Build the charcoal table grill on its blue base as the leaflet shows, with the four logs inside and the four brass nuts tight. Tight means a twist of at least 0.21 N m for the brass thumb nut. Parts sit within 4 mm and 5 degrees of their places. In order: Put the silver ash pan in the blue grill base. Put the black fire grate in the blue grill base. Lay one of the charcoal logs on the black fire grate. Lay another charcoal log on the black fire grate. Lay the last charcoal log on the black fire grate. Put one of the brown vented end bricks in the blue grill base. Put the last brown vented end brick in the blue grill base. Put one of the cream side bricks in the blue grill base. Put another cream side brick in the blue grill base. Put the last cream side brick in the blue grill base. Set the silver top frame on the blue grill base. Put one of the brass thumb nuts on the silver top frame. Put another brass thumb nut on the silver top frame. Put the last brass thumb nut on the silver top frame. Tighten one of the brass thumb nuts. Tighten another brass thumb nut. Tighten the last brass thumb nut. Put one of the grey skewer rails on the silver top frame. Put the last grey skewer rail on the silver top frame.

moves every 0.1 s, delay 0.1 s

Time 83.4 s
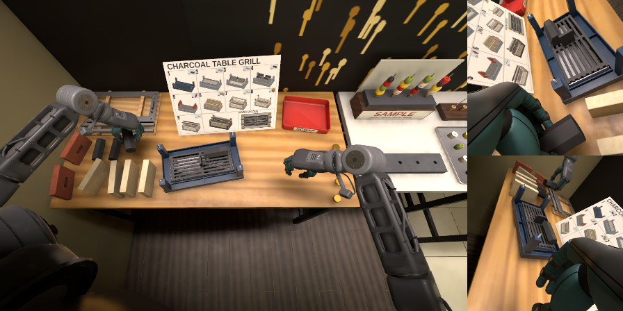C566 R551663309499600502410498543020t515529624i524565625m506564625r490540566e587615212 L411667342472595486416469455029t515477624i524434626m507433625r490458556e366608261 E535566

L535484494500469500500
L535489493500469500500
L535492493500469499500
L535495493500469499500
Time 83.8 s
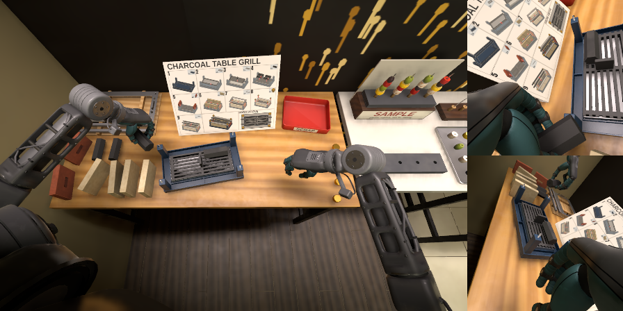C566 R551663309499600502410498543020t515529624i524565625m506564625r490540566e587615212 L426661339482595475444469423029t515477624i524434626m507433625r490458556e369613260 E535566

L535497493500469500500
L535499492500469500500
L534502492500469500500
L534507492500469499500
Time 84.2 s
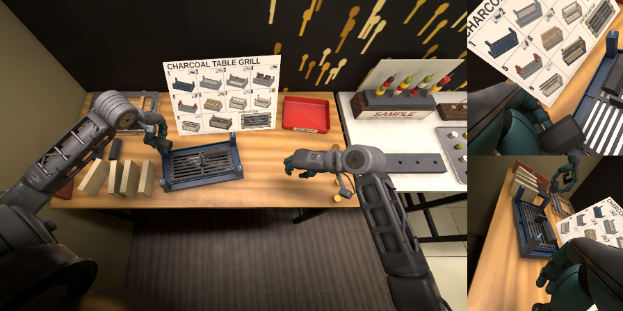C566 R551663309499600502410498543020t515529624i524565625m506564625r490540566e587615212 L441661336494595470483469406029t515477624i524434626m507433625r490458556e377621263 E535566

L533518493500471499500
L529529493500474500500
L518539496500484500500
L507543498500494500500
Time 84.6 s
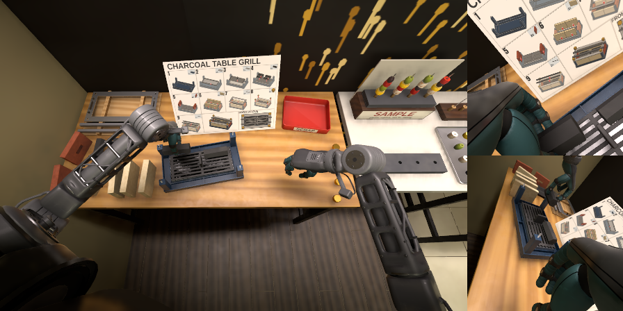C566 R551663309499600502410498543020t515529624i524565625m506564625r490540566e587615212 L453669333505595470515469406029t515477624i524434626m507433625r490458556e386629264 E535566

L501535499
L500523500500500500500
L500511501
hold
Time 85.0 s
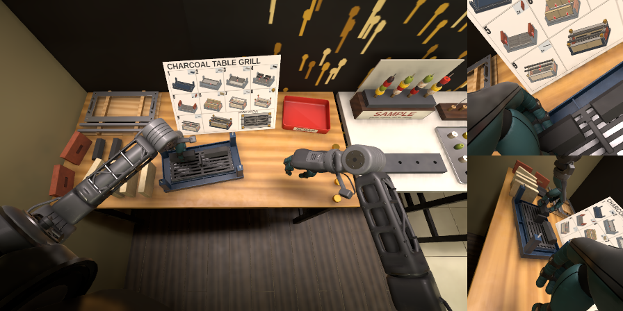C566 R551663309499600502410498543020t515529624i524565625m506564625r490540566e587615212 L454683333506595469517469407029t515477624i524434626m507433625r490458556e389632261 E535566

hold
hold
L499503501498498499500t502487497r500499500
L498507503496497499500
L499510503496498499500
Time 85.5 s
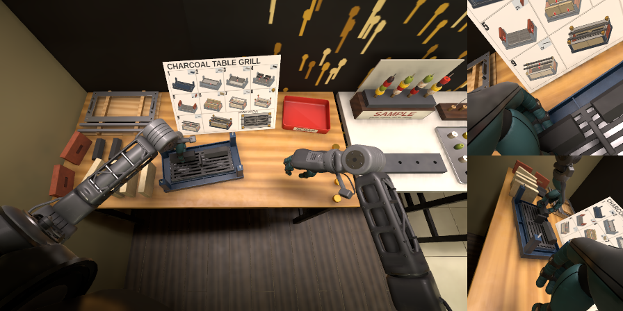C566 R551663309499600502410498543020t515529624i524565625m506564625r490540566e587615212 L453684333507594468519467407029t515477624i524434626m507433625r490457556e390632261 E535566

L499509502
L499506500499499500500
hold
L501500500500500500500
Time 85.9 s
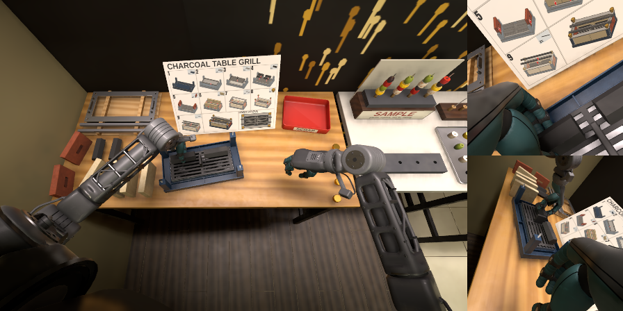C566 R551663309499600502410498543020t515529624i524565625m506564625r490540566e587615212 L453687334508593465520464409029t515477624i524434626m507433625r490457556e391633261 E535566

hold
L500500500t501491498i500505499m499504499
Lt500497500i500502500m500501500
Lt500501500i500499500m500499500
Lt500503500i500497500m500497500
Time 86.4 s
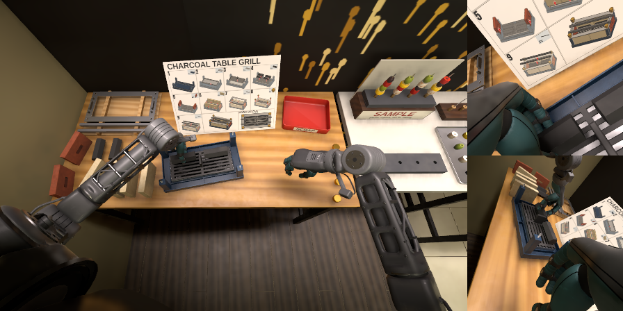C566 R551663309499600502410498543020t515529624i524565625m506564625r490540566e587615212 L453687334508593465520464409030t515477624i524433626m506433625r490457556e391633261 E535566

Lt500505500i500495500m500495500
Lt500507500i500490500m500492500r500502504
Lt500503500i500493500r500501505
Lr500501505
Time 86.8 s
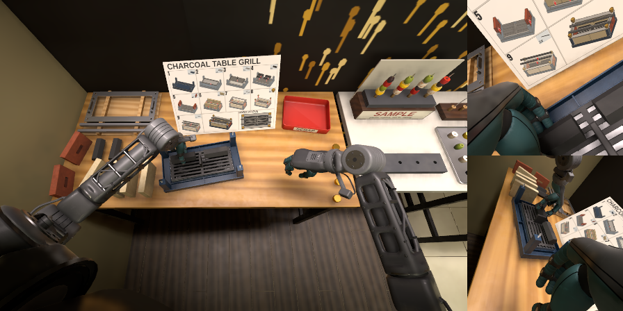C566 R551663309499600502410498543020t515529624i524565625m506564625r490540566e587615212 L453687334508593465520464409044t515484625i524425626m506425626r490458558e391633261 E535566

Lr500501505
Lr500501505
Lr500501504
hold
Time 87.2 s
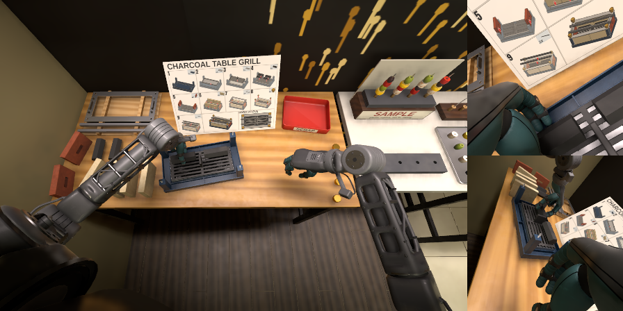C566 R551663309499600502410498543020t515529624i524565625m506564625r490540566e587615212 L453687334508593465520464409046t515484624i524423626m506423626r490459565e391633261 E535566

L500498500
L500493500
L500485500
L500471500
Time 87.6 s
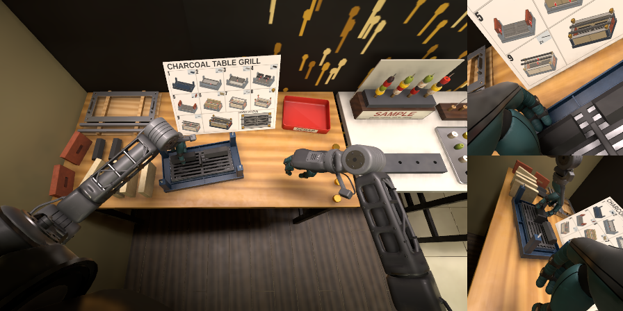C566 R551663309499600502410498543020t515529624i524565625m506564625r490540566e587615212 L453685334508593465520464409046t515483624i524423626m506423626r490460566e391633262 E535566

L497459501500502500500
L486457503500510500500
L473463505500519500500
L463476506500526500500
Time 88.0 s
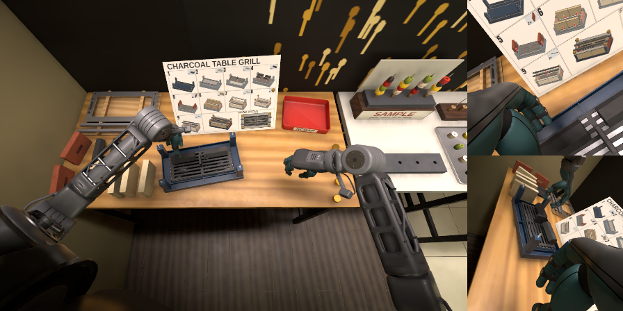C566 R551663309499600502410498543020t515529624i524565625m506564625r490540566e587615212 L449669334505594465511465407046t515483624i524423626m506423626r490460566e384627264 E535566

L460489507500530500500
L459498507501531500500
L458502507501530500500
L457506507501530500500
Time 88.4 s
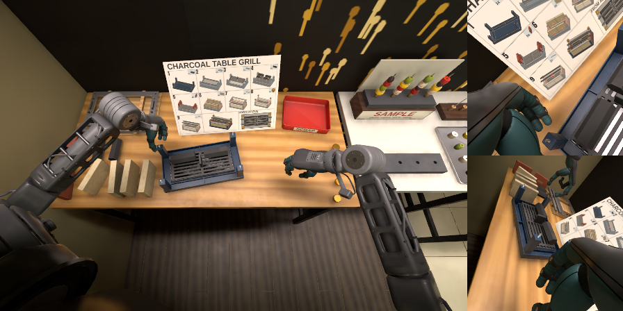C566 R551663309499600502410498543020t515529624i524565625m506564625r490540566e587615212 L432665337490594467471466410046t515483624i524423626m506423626r490460566e372617260 E535566

L457509507501531500500
L458512506501531499500
L457515506501530499500
L457518506501530500500
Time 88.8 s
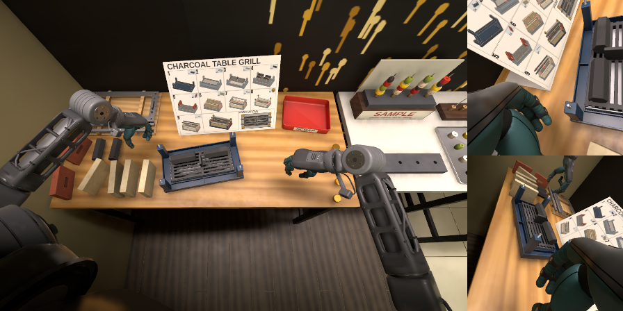C566 R551663309499600502410498543020t515529624i524565625m506564625r490540566e587615212 L413669340478594476435467431046t515483624i524423626m506423626r490460566e366610257 E535566

L457519506501531500500
L457522506500531500500
L457524506500531500500
L459524506500530499500
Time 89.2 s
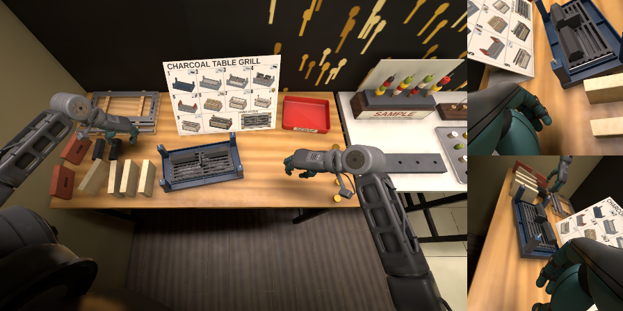C566 R551663309499600502410498543020t515529624i524565625m506564625r490540566e587615212 L397677343471595486414468461046t515483624i524423626m506423626r490460566e364606259 E535566

L462522505501527499500
L472516504501520500500
L482511502500513500500
L492505502500507500500
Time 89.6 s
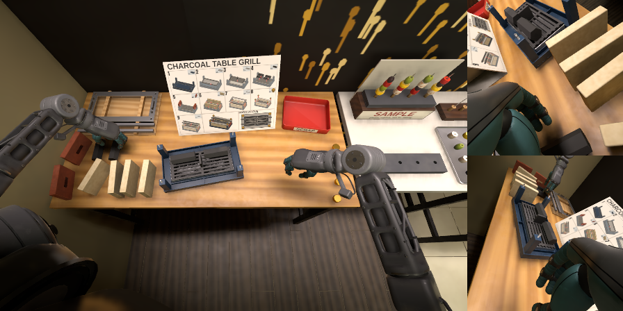C566 R551663309499600502410498543020t515529624i524565625m506564625r490540566e587615212 L381686345469595499405469497046t515483624i524423626m506423626r490460566e365605266 E535566

hold
hold
hold
L500506499
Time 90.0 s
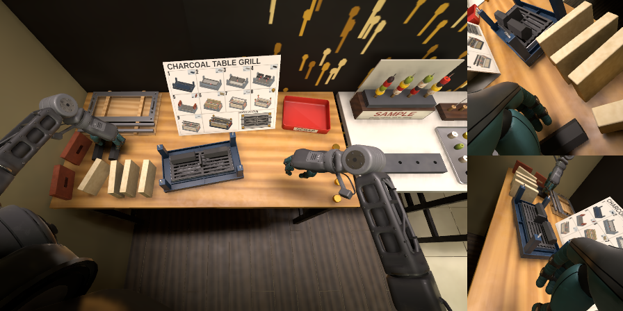C566 R551663309499600502410498543020t515529624i524565625m506564625r490540566e587615212 L379687346469595500405469501046t515483624i524423626m506423626r490460566e365605267 E535566

L500513499
L500520499
L500523500500500501500
L500521500
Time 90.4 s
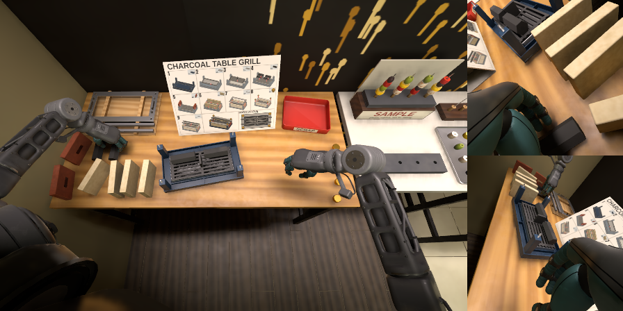C566 R551663309499600502410498543020t515529624i524565625m506564625r490540566e587615212 L379695346469595500405469501046t515483624i524423626m506423626r490460566e367608268 E535566

L500514500
L500507500
hold
hold
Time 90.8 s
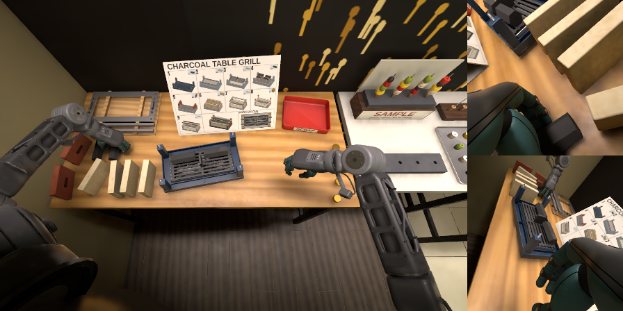C566 R551663309499600502410498543020t515529624i524565625m506564625r490540566e587615212 L380698346469595500405469501045t515483624i524424626m506423626r490460566e369609269 E535566

Li499500499
Lt500495500i499507500m500505500
Li500506500
Lt500495500i500505500m500505500
Lt500496500i500506500m500505500
Lt500496500i500506500m500505500
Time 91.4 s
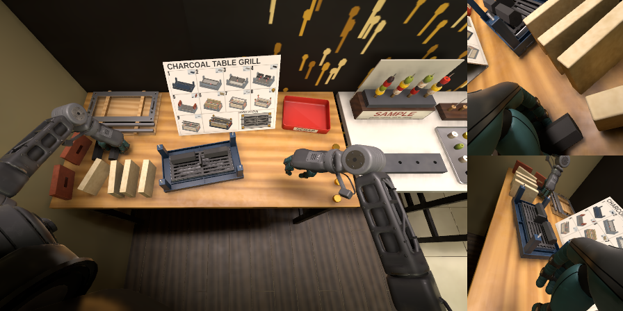C566 R551663309499600502410498543020t515529624i524565625m506564625r490540566e587615212 L380699346469595500405469501033t515478624i524430626m506430626r490460566e369609269 E535566

Lt500496500i500503500m500506500
Lt500499499i500503499m500501499
Lt501494499i500504499m500502499r500500499
L500499500t501489497i499506498m500504498r500500497
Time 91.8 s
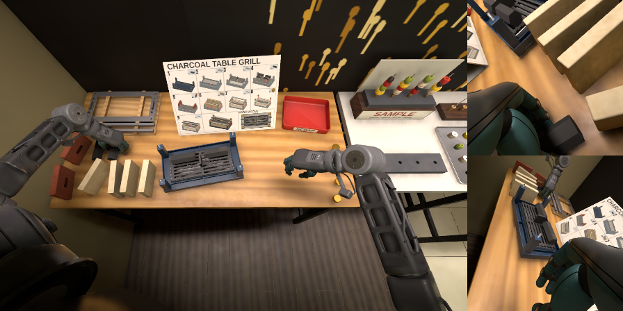C566 R551663309499600502410498543020t515529624i524565625m506564625r490540566e587615212 L379699345469595500405469501031t515478624i524433626m506432625r490460566e369609269 E535566

L500493500t501486497i499506498m500505498
L502486500r500500497
L507475499500502500500t501488498i499507499r500500497
L514465498500505500500r500500497e488484495
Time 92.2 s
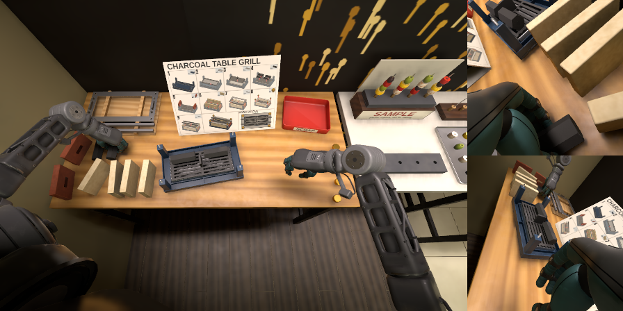C566 R551663309499600502410498543020t515529624i524565625m506564625r490540566e587615212 L381693345469595500405469502029t515477624i524433625m507432625r490459562e367607267 E535566

L524459496500509500500r500500497e488482495
L532458494500512500500
L539462491499515500500r500499497
L543466491499516500500
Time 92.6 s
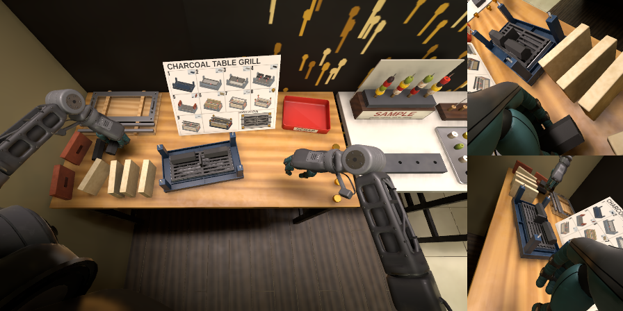C566 R551663309499600502410498543020t515529624i524565625m506564625r490540566e587615212 L391678343469595505406468514029t515477624i524433626m507432625r490459559e363602266 E535566

L546470491500517499500
L549475489500518499500r500499499
L551480489499519500500e501489521
L551483490499519500500e503486528
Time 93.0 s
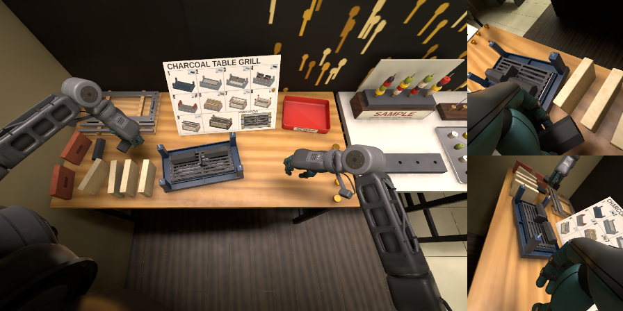C566 R551663309499600502410498543020t515529624i524565625m506564625r490540566e587615212 L411666339471595513413469538029t515477624i524433626m507432625r490458557e362598269 E535566

L552487490500519499500
L552491489500519499500
L546495491500517499500
L539497492499514500500
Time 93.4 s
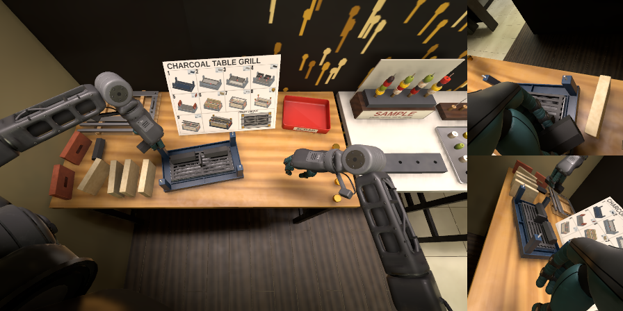C566 R551663309499600502410498543020t515529624i524565625m506564625r490540566e587615212 L433661335476595520427469561029t515477624i524433626m507432625r490458556e365592282 E535566

L535499492499513500500e515492528
L534499493500513499500e518512518
L535500493500513499500e521529511
L538500492500514499500
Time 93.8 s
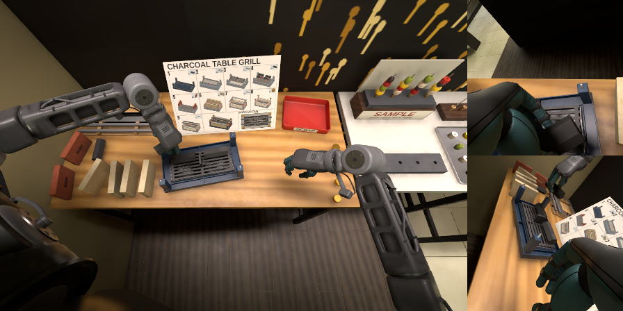C566 R551663309499600502410498543020t515529624i524565625m506564625r490540566e587615212 L448661332480595524440469574029t515477624i524433626m507432625r490458556e371590294 E535566

L544500492500516499500
L550501490500518500500
L553503490500519500500
L551507490500519500500
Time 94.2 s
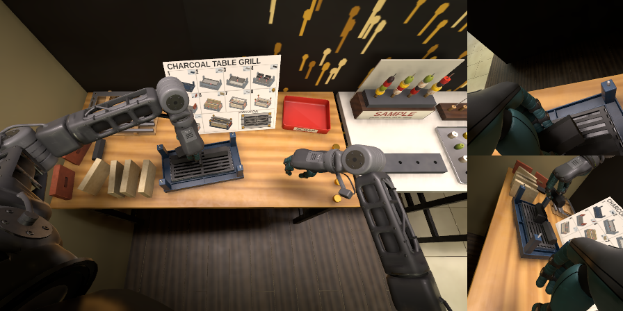C566 R551663309499600502410498543020t515529624i524565625m506564625r490540566e587615212 L471661328488595528463469588029t515477624i524433626m507432625r490458556e390609301 E535566

L547518490500518500500
L539530492500515500500
L523541495500508499500
L508543498500503499500
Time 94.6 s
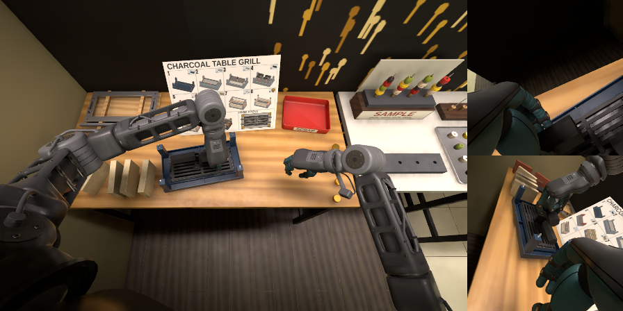C566 R552663309499600502410499543020t515529624i524565625m506564625r490540566e587615212 L487672325494595530482469593029t515477624i524433626m507432625r490458556e406618302 E535566

L500534499
L499520500
L499508501
hold
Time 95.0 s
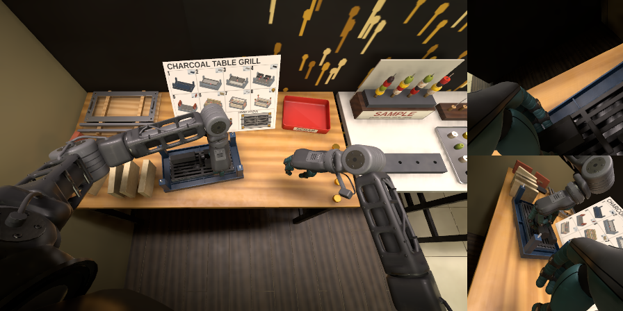C566 R551663309499600502410498543020t515529624i524565625m506564625r490540566e587615212 L487683325495595530482470594029t515477624i524433626m507432625r490458556e407621301 E535566

L500500500
hold
L500501499501499500500
L500505498503498501500
L501509497504497502500
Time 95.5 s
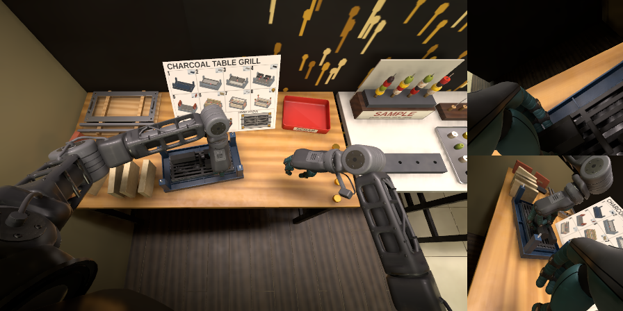C566 R551663309499600502410498543020t515529624i524565625m506564625r490540566e587615212 L487684324494595532481468593029t515477624i524433626m507432625r490458556e407621300 E535566

L501511497
L500510498501499501500
hold
hold
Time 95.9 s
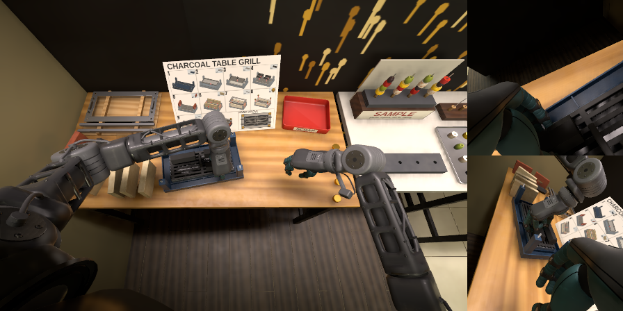C566 R551663309499600502410498543020t515529624i524565625m506564625r490540566e587615212 L487687323492594534480465592029t515477624i524433626m507432625r490458556e408622299 E535566

hold
L500500501t501492499i500505499m499503500
Lt500498500i500501500m500501500
Lt500501500i500498500m500499500
Lt500503500i500496500m500496500
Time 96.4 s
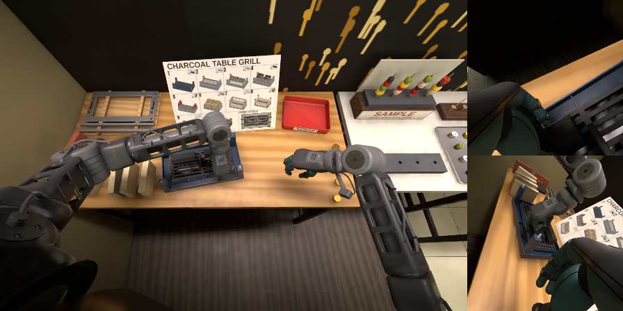C566 R551663309499600502410498543020t515529624i524565625m506564625r490540566e587615212 L487687324492594534480465592031t515478625i524433626m506432626r490458556e408622299 E535566

Lt500506500i500491500m500493500r500500501
Lt500507500i500491500m500492500r500501505
Lt500503500i500495500m500495500r500501505
Lr500501506
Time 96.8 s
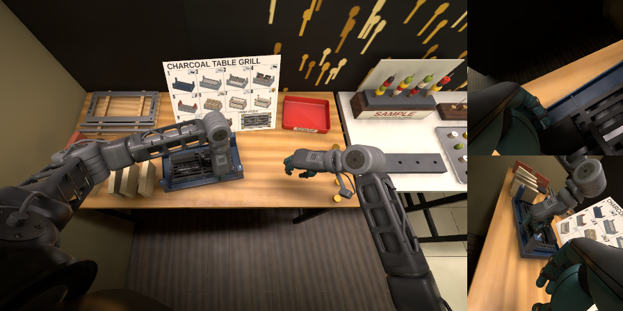C566 R551663309499600502410498543020t515529624i524565625m506564625r490540566e587615212 L487687324492594534480465592044t515483625i524424626m507425626r490458558e408622299 E535566

Lr500501505
hold
hold
hold
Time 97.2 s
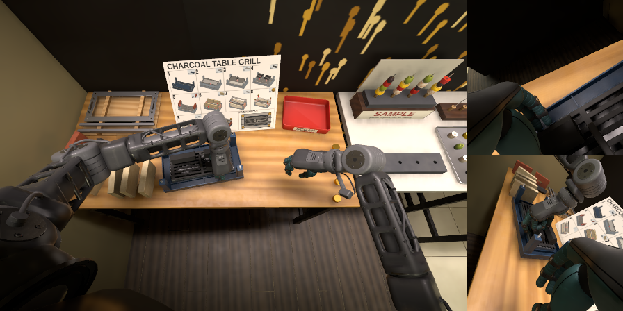C566 R551663309499600502410498543020t515529624i524565625m506564625r490540566e587615212 L487687324492594534480465592046t515484625i524423626m506423625r490460565e408622299 E535566

L500498500
L500492500
L500482500
L499467500500499500500
L494457501500497500500
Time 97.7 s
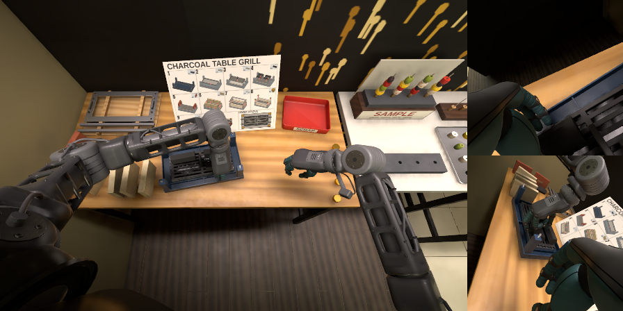C566 R551663309499600502410498543020t515529624i524565625m506564625r490540566e587615212 L487682324492594534480465591046t515484625i524423626m506423626r490460565e406620301 E535566

L479459504500493500500
L464468507500489500500
L452481509499485500500e456476492
L448490510499483500500
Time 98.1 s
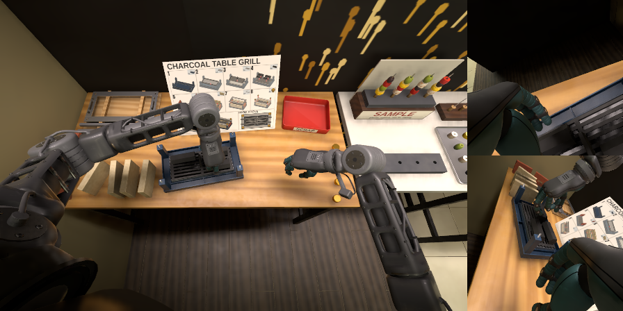C566 R551663309499600502410498543020t515529624i524565625m506564625r490540566e587615212 L476666326488594533469465588046t515484625i524423626m506423626r490460565e393612300 E535566

L445497510499482500500
L447499510499483500500
L453501509499485500500
L459501508500487500500e471448496
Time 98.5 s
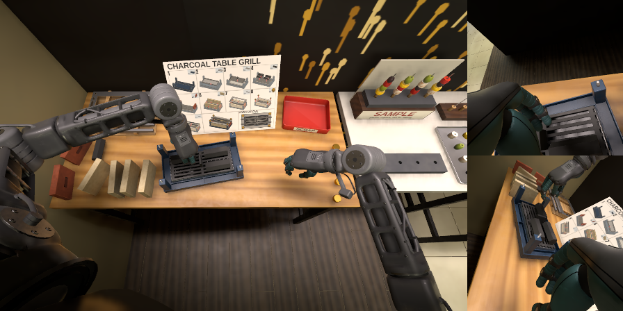C566 R551663309499600502410498543020t515529624i524565625m506564625r490540566e587615212 L454665329481594527447467578046t515484625i524423626m506423626r490460565e375595296 E535566

L465501507500489500500
L474501505500492500500
L482502503500494499500e494471501
L484502503500495499500e493491493
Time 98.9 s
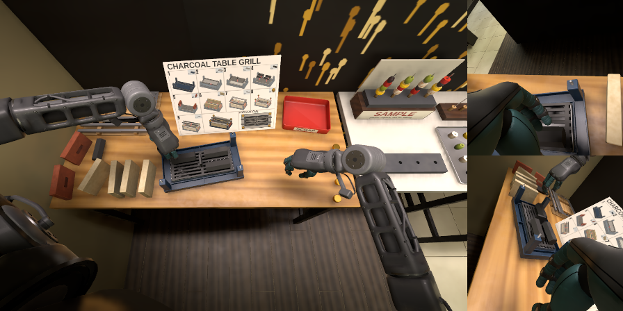C566 R551663309499600502410498543020t515529624i524565625m506564625r490540566e587615212 L440666332477594524436467570046t515484625i524423626m506423626r490460565e369576296 E535566

L483502502500495500500
L482502502500494500500
L480502503500493500500
L467505507500490500500
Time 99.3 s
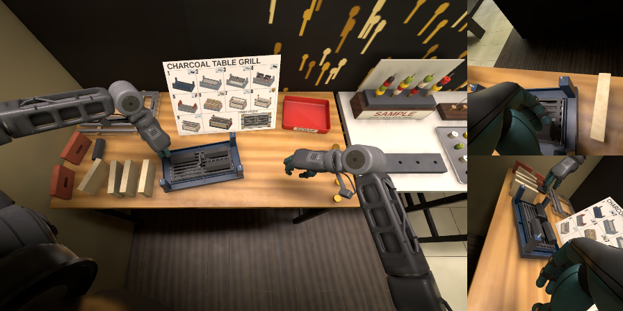C566 R551663309499600502410498543020t515529624i524565625m506564625r490540566e587615212 L433666333476595522430467564046t515484625i524423626m506423626r490460565e365583288 E535566

L454508509499486500500e488519465
L446511509499483500500e490518465
L446512510500483500500e493517467
L448515509500483500500e497517473
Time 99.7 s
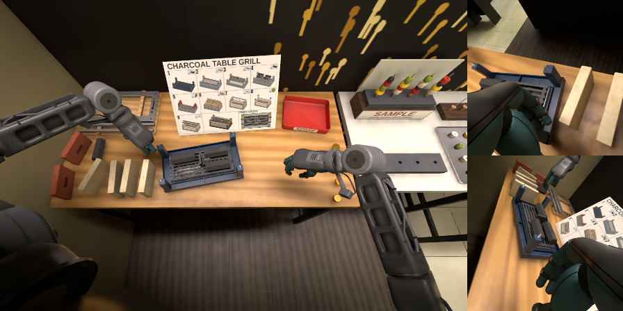C566 R551663309499600502410498543020t515529624i524565625m506564625r490540566e587615212 L413670337472595516418468548046t515484625i524423626m506423626r490460565e361591273 E535566

L448516509500483500500e498511479
L448517510500483501500
L448518510500484501500
L449518510501484500500
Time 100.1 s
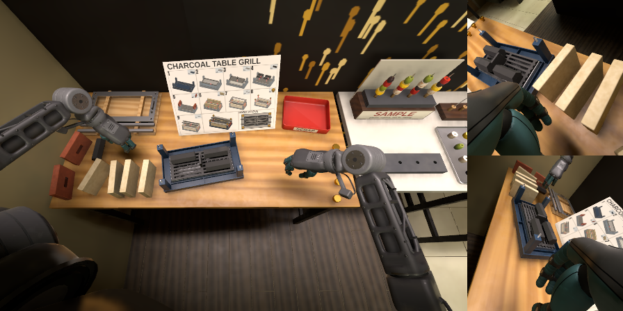C566 R551663309499600502410498543020t515529624i524565625m506564625r490540566e587615212 L391677340469595508409468527046t515484625i524423626m506423626r490460565e360596266 E535566

L450518510501484500500
L451517509500484500500
L455516509500486500500
L466512506501490500500
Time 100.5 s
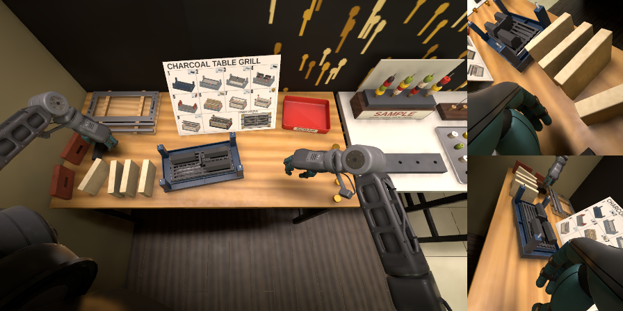C566 R551663309499600502410498543020t515529624i524565625m506564625r490540566e587615212 L370684344469595500405469505046t515484625i524423626m506423626r490460565e362599267 E535566

L479507504501493500500
L490503503
hold
hold
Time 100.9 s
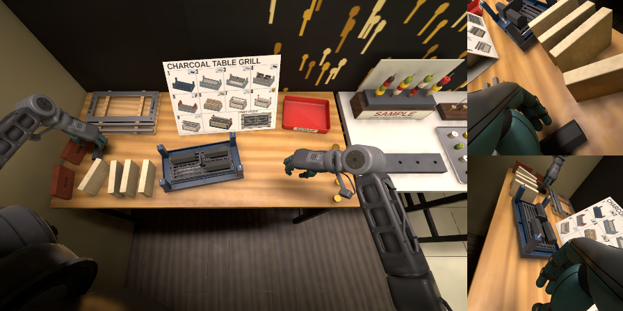C566 R551663309499600502410498543020t515529624i524565625m506564625r490540566e587615212 L362687345470595499405470497046t515484625i524423626m506423626r490460565e363600268 E535566

hold
L500506500
L500512500500500501500e502501505
L501519500
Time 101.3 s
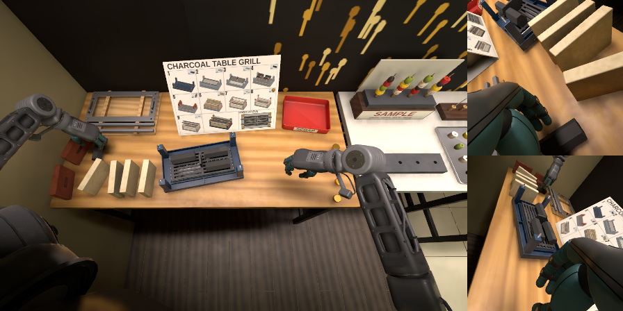C566 R551663309499600502410498543020t515529624i524565625m506564625r490540566e587615212 L362689345469595499405469497046t515484625i524423626m506423626r490460565e364601269 E535566

L501522501
L501521500
L500514500
L499507500
